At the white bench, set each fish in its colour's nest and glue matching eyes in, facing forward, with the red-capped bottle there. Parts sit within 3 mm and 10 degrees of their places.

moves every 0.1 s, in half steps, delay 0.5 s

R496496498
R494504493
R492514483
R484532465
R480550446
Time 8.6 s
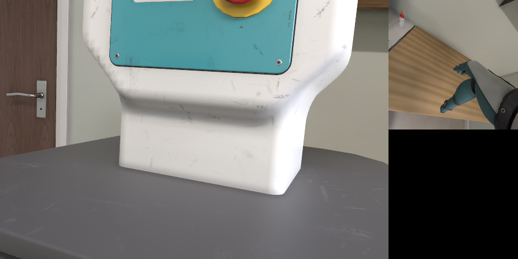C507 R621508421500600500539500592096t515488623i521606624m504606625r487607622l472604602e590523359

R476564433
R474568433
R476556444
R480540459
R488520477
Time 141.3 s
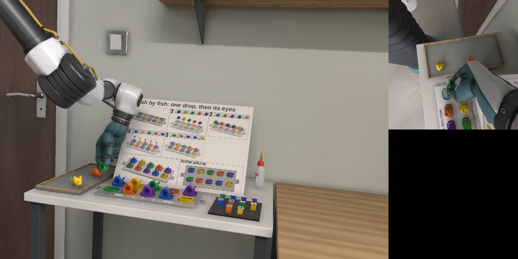C507 R436562509510578438439554558012t515529624i515565626m506545563r490543556l478542551e429500450

R514512478529474530500
R509520484521482522500
R504524491514490513500
R501520498507494505500
hold
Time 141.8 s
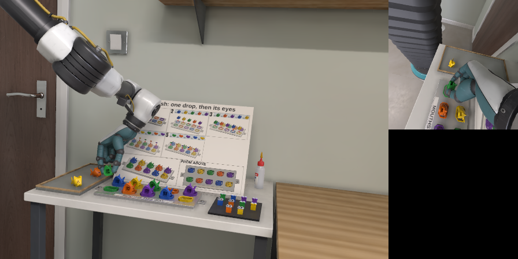C507 R442563502502591459407517532012t515529624i515565626m506545563r490543556l478542551e438491447

R497500501
hold
hold
hold
R499502502502502501500
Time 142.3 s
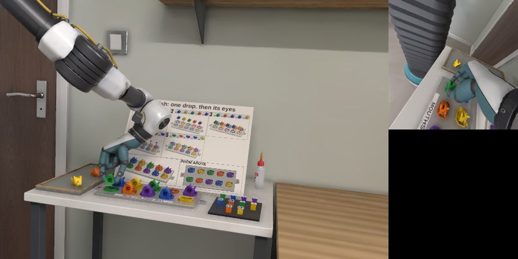C507 R444569499493596472402500521012t515529624i515565626m506545563r490543556l478542551e438490447

R502508505506502502500
R500510504
R498508504
R497504501
R498502499
R498500495
R496498494
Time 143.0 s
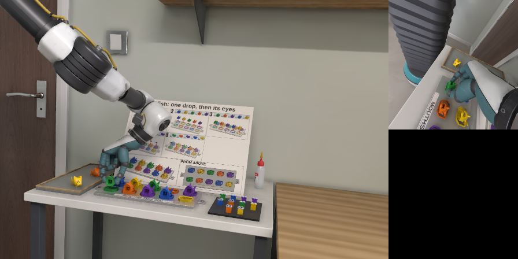C507 R444570500493596473402499522012t515529624i515565626m506545563r490543556l478542551e438491448

R497498497
R498500499
R498502499
R498502499t501509498i501490497
R497500501t500503499i500497499
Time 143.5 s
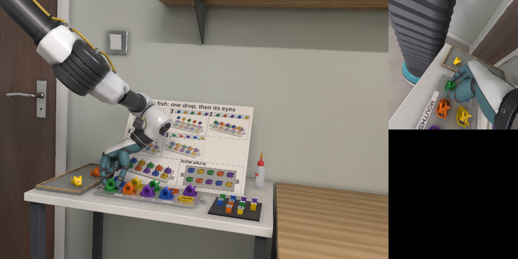C507 R445572500492596474402498522012t515529624i515565626m506545563r490543556l478542551e437492449

R497500501t500499500i500501500
Rt500497500i500504500
Rt500496500i500506500
Rt500495500i500507500m500499505r500498504l501498503
Rt501495500i500503500m500498507r500499504l500499503
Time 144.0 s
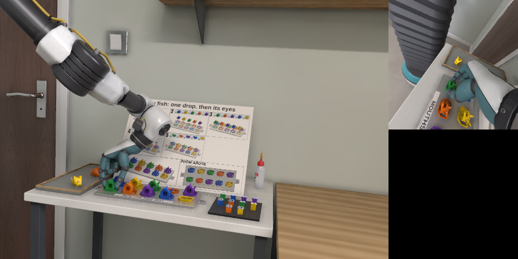C507 R444572499492596474402498522012t515528624i515565626m506545563r490543556l478542551e436492449

Rm500498508r500498507l500499504
Rt501500500m500500506r500500504l500499502
Rt500501500m500501505r500500504l501498504
R498496499m500500502r500500502l501499504
Rm500501502r500500502l501499504
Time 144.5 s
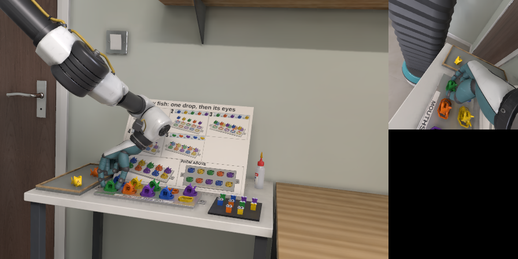C507 R444573499492596474402498522019t514524624i515571625m506544563r490543556l478542551e436493449

Rr500500502l500500502
Rr500500501
Rr500499501
hold
R497496501
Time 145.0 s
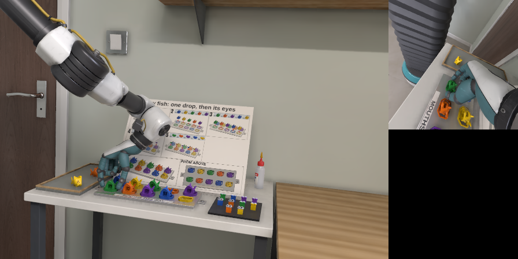C507 R444573499492596474402498522021t515522624i515572625m507543573r490541564l479539557e436493449

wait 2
R497488501
R496478500
R492464503499504497500
R484456506498510495500
R466456514496518494500
R446464519498528495500
R430478522500538496500
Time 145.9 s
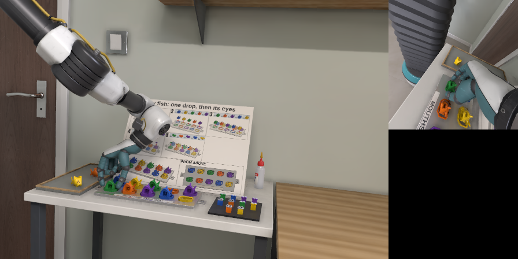C507 R444572500492596474402498522021t515522624i515572625m507544574r490540566l478539559e436492449

R422492521500546500500
R425504514500548504500
R434510507501544507500
R452510501500534504500
R470508500500524504500
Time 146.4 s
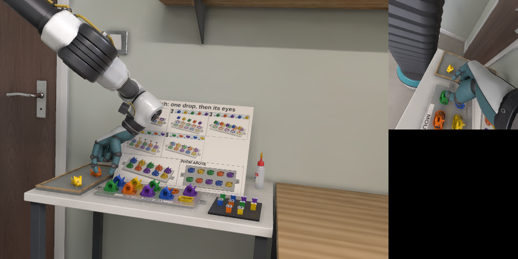C507 R438563502493596473406503533021t515522624i515572625m507544574r490540566l478539559e442484442

R485504500
hold
hold
hold
hold
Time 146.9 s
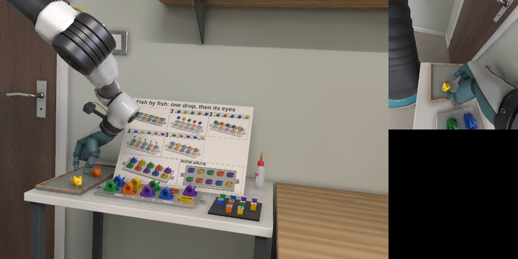C507 R420564505481596478425501567021t515522624i515572625m507544574r490540566l478539559e443480433

hold
R499500502
hold
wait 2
R498506499
R498514499
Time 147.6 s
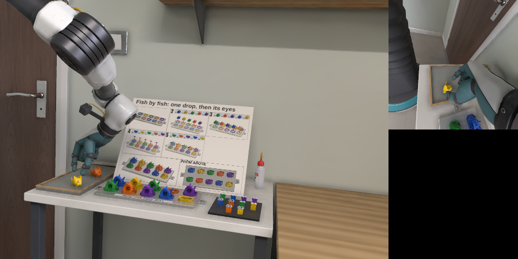C507 R419565505480596479428500569021t515522624i515572625m507544574r490540566l478539559e443481431

R498526499
R497530501
R497526501
R497516501
R497508501
hold
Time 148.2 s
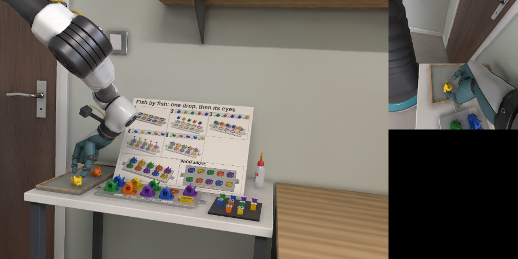C507 R419567505479596479428500569021t515522624i515572625m507544574r490540566l478539559e441483431

hold
R500496500t500505500i500495500
hold
Ri500495500
Rt500504500i500494500
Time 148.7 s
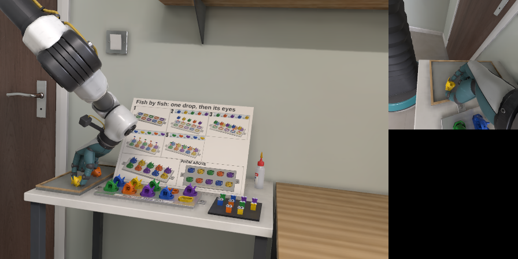C507 R419573505479596479428500569021t515522624i515572625m507544574r490540566l478539559e436489432

Rt500504500i500495500
Rt500501500i500499500
R497498501t500504499i501496499
Rt500508498i501491498m500500497r500500498l501500498
Rt501511497i502488496r500500497
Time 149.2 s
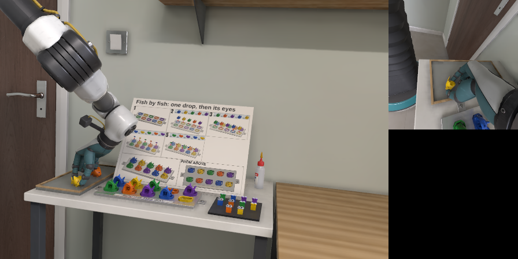C507 R420573505480596479428500569014t515527624i515567626m507544574r490540566l478539559e436489432

Rm500500497l501501497
Rt501512497i502488497m500500497r500500497
Rt501513497m500500497r500500497l501500498
Rm500500497l500500498
Rm500500497r500500497l500500498
R499492502
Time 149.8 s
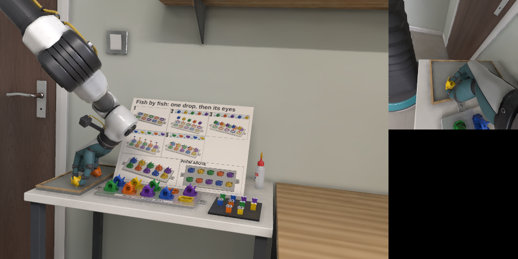C507 R419573505480596479428500569011t515528624i515565626m507544572r490540564l479539558e436489432

R499484502t501512497m500500497r500501497l500501498
R502472501496504498500
R506460501491510496500m500500497r500501498l500501498
R518458503482518490500
R531468504473528486500
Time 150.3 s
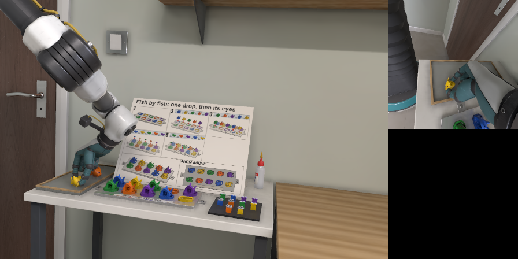C507 R419573505480596479428500569011t515528624i516564626m507544568r490540561l479540555e436489432

R540478504468538482500i501488496m500501499r500501499l500501499
R549482501466542479500
R552486500469546476500
R556488502472548475500r499501499
R557490498476550475500
